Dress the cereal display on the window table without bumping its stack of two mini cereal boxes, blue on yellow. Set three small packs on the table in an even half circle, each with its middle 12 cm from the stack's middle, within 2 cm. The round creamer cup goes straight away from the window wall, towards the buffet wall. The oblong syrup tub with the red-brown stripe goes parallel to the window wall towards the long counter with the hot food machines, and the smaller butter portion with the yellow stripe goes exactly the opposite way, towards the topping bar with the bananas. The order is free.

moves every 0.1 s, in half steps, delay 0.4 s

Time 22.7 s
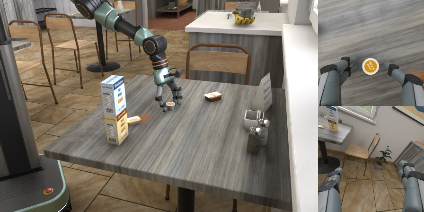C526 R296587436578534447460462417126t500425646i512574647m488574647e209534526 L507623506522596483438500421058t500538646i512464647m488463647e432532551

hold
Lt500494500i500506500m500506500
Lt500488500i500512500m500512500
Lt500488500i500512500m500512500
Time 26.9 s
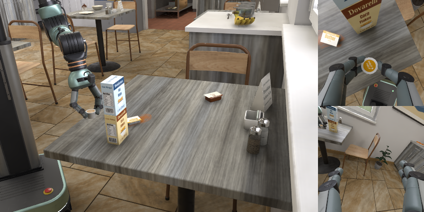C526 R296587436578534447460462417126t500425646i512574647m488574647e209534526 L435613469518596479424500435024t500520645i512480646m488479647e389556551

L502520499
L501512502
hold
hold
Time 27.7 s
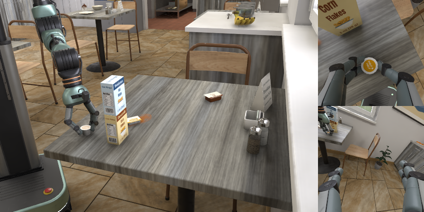C526 R296587436578534447460462417126t500425646i512574647m488574647e209534526 L434623463518596479423500436024t500520645i512480646m488480647e388555546

L501500502
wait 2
L501498502t500497499i500503499m500504498
Lt500499500i500501500m500501500
L501496502t500501500i500499500m500499500
Lt500502500i500497500m500497500
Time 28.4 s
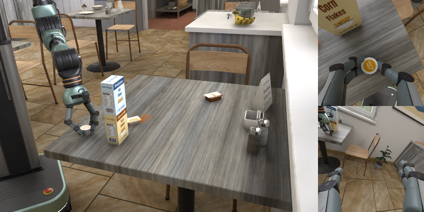C526 R296587436578534447460462417126t500425646i512574647m488574647e209534526 L434623463518596479423500436023t500520645i512480646m488480647e388555545

Lt500503500i500496500m500496500
Lt500504500i500495500m500495500
Lt500507500i500494500m500494500
Li500495500m500495500
hold
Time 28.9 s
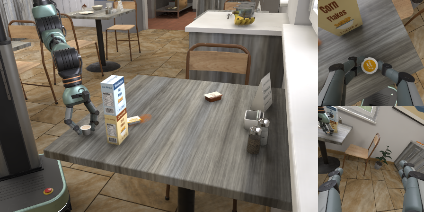C526 R296587436578534447460462417126t500425646i512574647m488574647e209534526 L434623463518596479423500436027t500522645i512478646m488478647e388555546

Lt500504500i500496500m500497500
Lt500511500i500489500m500489500
Lt500511500i500489500m500489500
Li500491500
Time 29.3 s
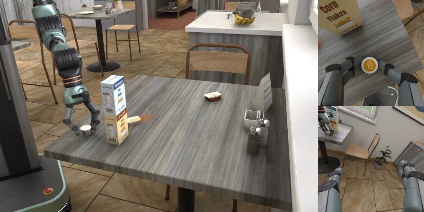C526 R296587436578534447460462417126t500425646i512574647m488574647e209534526 L434623463518596479423500436040t500529645i512472646m488472647e388555546

hold
hold
L501496502
L499482503
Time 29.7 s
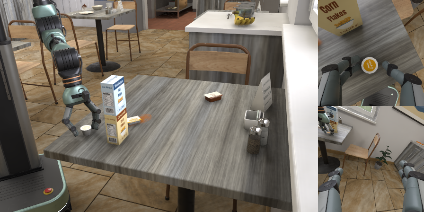C526 R296587436578534447460462417126t500425646i512574647m488574647e209534526 L434623463518596479423500436059t500538645i512463647m488463647e388555546

L501464508
L505448526499496498500
L513440549500490496500
L529456572499484494500
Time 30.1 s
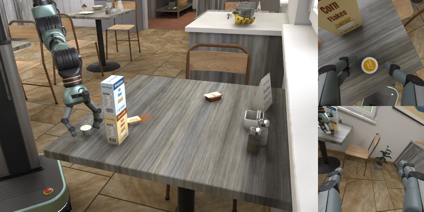C526 R296587436578534447460462417126t500425646i512574647m488574647e209534526 L434621463518596479423500436063t500541645i512460646m488460647e388555546

L546478585500478491500
L557494586502474490500
L566498580502470488500
L577500571501468487500
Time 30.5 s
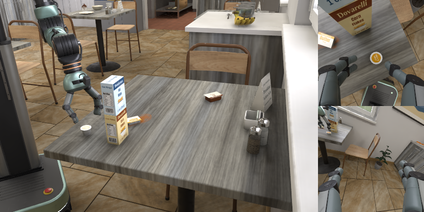C526 R296587436578534447460462417126t500425646i512574647m488574647e209534526 L439610475524595480429503429063t500541645i512460646m488460647e390556556

L580500559501468487500
L587502554501466487500
L590502550500466485500
L592502547500468485500
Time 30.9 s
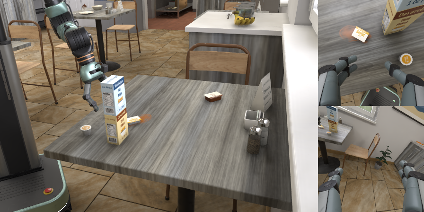C526 R296587436578534447460462417126t500425646i512574647m488574647e209534526 L454610492535593488448509415063t500541645i512460646m488460647e399554570

L593502542501468487500
L595502542501468487500
L591502539501472487500
L583502536500478489500
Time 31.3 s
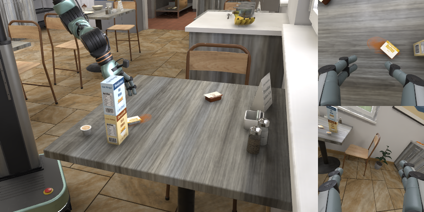C526 R296587436578534447460462417126t500425646i512574647m488574647e209534526 L471611501545589497468513406063t500541645i512460646m488460647e408550573

L572500530499484494500
L553500521500488496500
L532498514500492496500
L514498507
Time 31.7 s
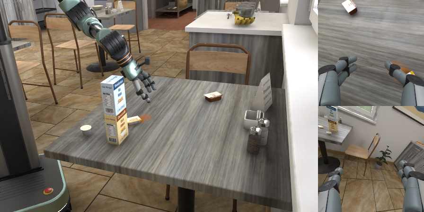C526 R296587436578534447460462417126t500425646i512574647m488574647e209534526 L493612511553585508492515401063t500541645i512460646m488460647e416546569

hold
L498498501
hold
hold
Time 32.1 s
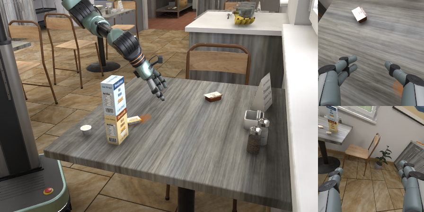C526 R296587436578534447460462417126t500425646i512574647m488574647e209534526 L500612513554584511497515401063t500541645i512460646m488460647e419544566

hold
hold
L497496499
hold
L498498501
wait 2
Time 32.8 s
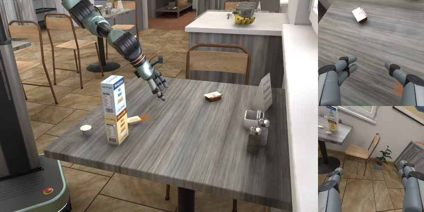C526 R296587436578534447460462417126t500425646i512574647m488574647e209534526 L500612513554584511497515401063t500541645i512460646m488460647e419544566

hold
R499502503
R499504503
R498506501e497510499 L499496503e502508505
R498510501e497512497 Le504514509
R498512501e497516499 Le506514508
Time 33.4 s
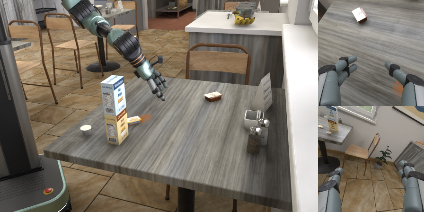C526 R296588436578534447460462417126t500425646i512574647m488574647e209534526 L500612513554584511497515401063t500541645i512460646m488460647e419544566

R499514503e500516500 Le505514507
R499518503e500520500 Le506516508
R499522503e500522500 Le506518508
R498524501e500526500 Le508520509
